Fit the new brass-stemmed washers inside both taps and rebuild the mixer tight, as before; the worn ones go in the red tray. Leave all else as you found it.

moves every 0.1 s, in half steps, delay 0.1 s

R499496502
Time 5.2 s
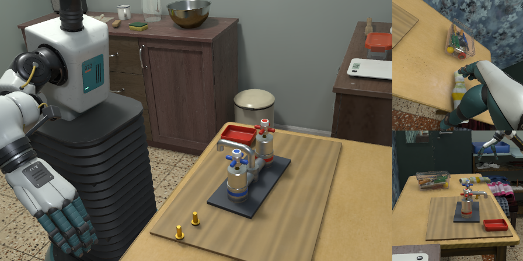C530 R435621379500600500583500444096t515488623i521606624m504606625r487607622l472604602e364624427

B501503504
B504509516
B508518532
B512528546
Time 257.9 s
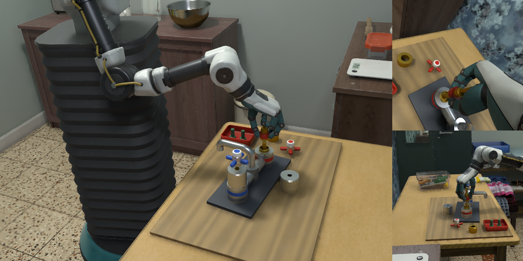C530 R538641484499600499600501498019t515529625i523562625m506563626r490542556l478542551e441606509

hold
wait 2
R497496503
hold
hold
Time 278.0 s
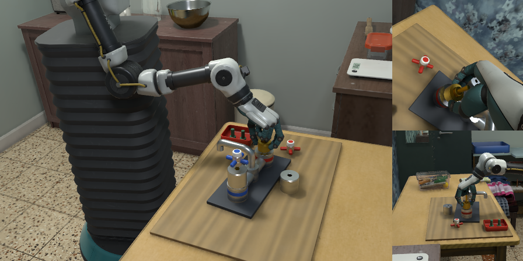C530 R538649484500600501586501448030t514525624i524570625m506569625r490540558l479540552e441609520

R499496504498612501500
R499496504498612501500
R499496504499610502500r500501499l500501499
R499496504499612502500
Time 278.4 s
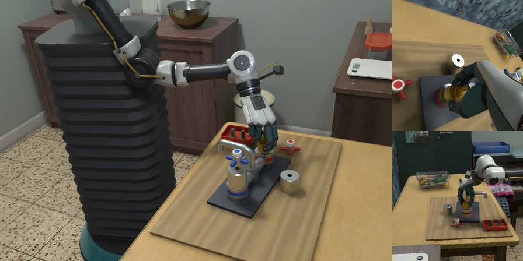C530 R538649484500600501522501402030t515525624i524570626m506569625r490541557l478541552e453605530

R499496502499610502500
R499494502499604502500
R499494502499590502500
R498494501499564502500
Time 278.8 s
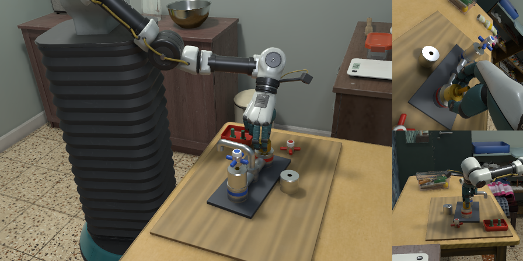C530 R538649484500600501449501414030t515524624i524569625m506569625r490542556l478541551e472592529

R497494503500530500500
hold
R498494501500500500500
hold
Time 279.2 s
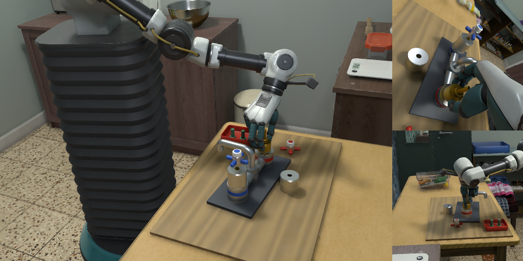C530 R538649484500600501432501426030t515524624i524569625m506569625r490542556l478541551e480584527

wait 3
Rm501494499r500501500
hold
hold
R498494501500496500500t501508499i499495499m500497499
R498494499500486500500t499500500i499500500m499500500r500499500
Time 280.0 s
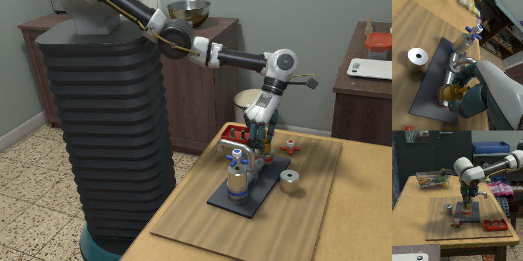C530 R538649484500600501433501426030t515524624i524569625m507569626r490543556l478541551e480584527

R499496502500462500500t500498500i500502500m499502500
R499496502500436500500t500497500i500505500m500505500
R497496503501412498500t500496500i501506500m500506500r500499502l500499501
R497498503501398498500i500504500r500498503l501497503
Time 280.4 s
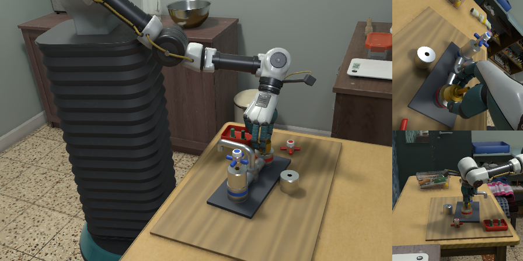C530 R538649484499600501454501411035t515521625i524572626m506571626r490542556l478541551e473591529

R497498503498392499500i500501500r500499506l501498505
R499496502498388499500
R499496502500388500500r500500503l500500502
R499496502500390500500r500500502l500500502
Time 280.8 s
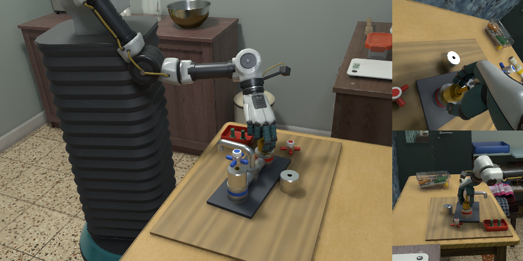C530 R538649484499600501528501404042t515518625i524575626m506576626r490540562l479539555e454605531

R499498502501388498500r500500502
R499498502501388498500r500500502
R499496502501388498500r500500502l501500502
R499496502502390501500r500500502
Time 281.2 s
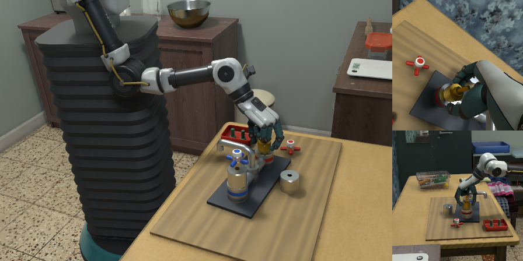C530 R538649484499600499589501454042t515518625i524575626m506576626r490540564l478539557e442609521

R499496502502392501500l500500502
R501496502502394499500
R501496502502394499500
R499496502502394501500
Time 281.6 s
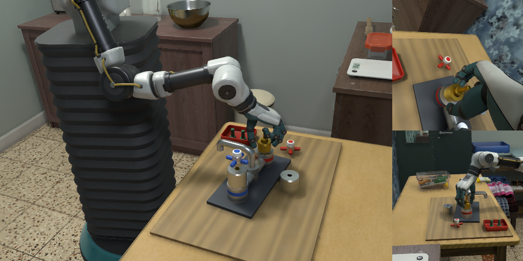C530 R538649484500600498595501530042t515518625i524575626m506576626r490540566l479539560e442604504

R499494502504398501500
R499494502504402501500
R500494500502414501500
R499494502500426500500
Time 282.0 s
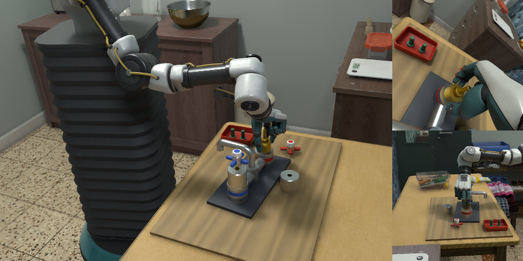C530 R538649483501600499551501586042t515518625i524575626m506576626r490540566l478539560e458593497

R499494504500438500500
R497494503500460500500
hold
R495496503
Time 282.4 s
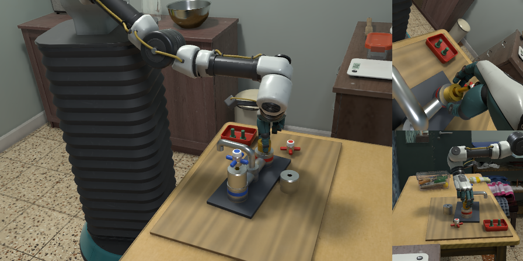C530 R538649484501600500509500600042t515518625i524575626m506576626r490540566l478539560e474580499

hold
hold
Rt500506500i500494500m500494500
R499496504500504500500
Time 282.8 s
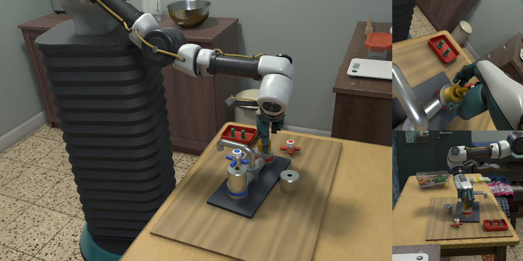C530 R538649484501600500508500600042t515518625i524575626m506576626r490540566l478539560e474580499

R498496501500510500500t500506500i500494500m500494500
R498496501500516500500t500501500i500494500m500494500
R498496501498536499500i500499500m500494500
R498496501498556499500t501507499i499496499m500497499l500500499
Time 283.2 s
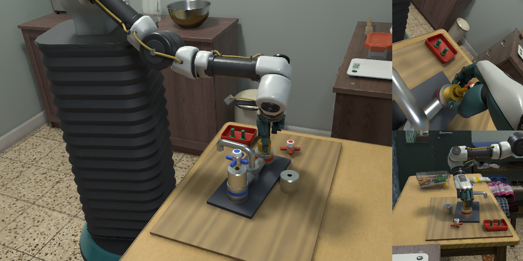C530 R538649484501600500514500599032t514522625i524570626m506569626r490540566l478539560e472582499

R496498501500576500500t501514497i499494498m500497497r500500497l501500498
R496498501500592500500t502518496i499492498m500494497l501500497
R497496503500602500500t502516496m500493497r500500497
R497496503500604500500t503515496r500500497l501500497
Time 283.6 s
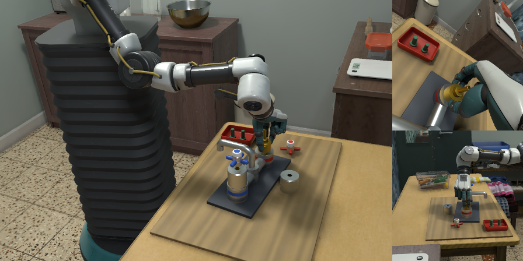C530 R538649484500600499561501579030t513524625i524569626m506569625r490540564l479539558e455596498

R497496503501604498500r500500497
R499496504501606498500i498491498r500500497l501501498
R499496504500608500500t504514497r500500497l500500498
R499496504498610499500
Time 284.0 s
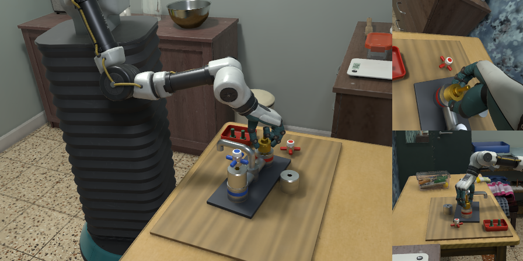C530 R538649484499600500599501516030t513525624i524570626m506569625r491540561l480539555e440605506

R499496504498612499500r500501497l500500498
R499496504498612501500
R499496504498610501500
R499496504498610501500r499501499l500501499
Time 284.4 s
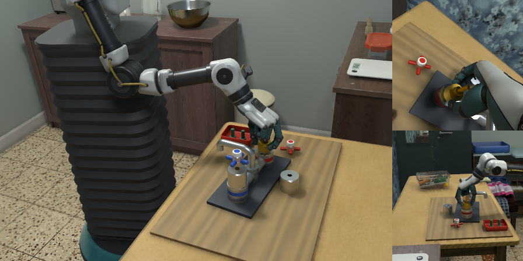C530 R538649484499600501581501441030t515525624i524570626m506569625r491541557l479539552e443609523

R499496502498612501500
R499496502499612502500
R499496502499612502500t501515497r500502499l500501499
R499496502499610502500
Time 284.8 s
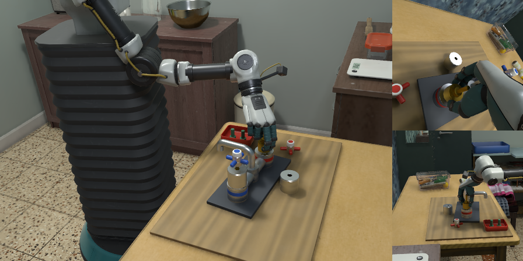C530 R538649484500600501514501401030t515524625i524569626m506568625r490541557l479540551e457603531

R499494502498604501500
R499494502499592502500
R498494501499568502500
R497494503499534502500
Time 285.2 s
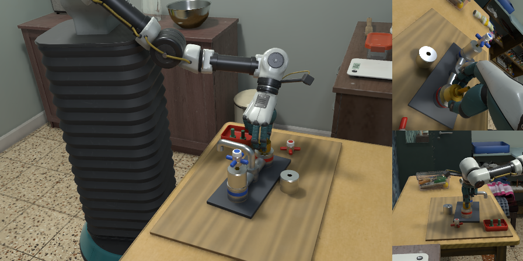C530 R538649484500600501444501417030t514524625i524569626m506568625r490543556l478541551e476589528

hold
Rt503511498i499494499m500496499l500501500
hold
Rt502509498i500495499m500497499
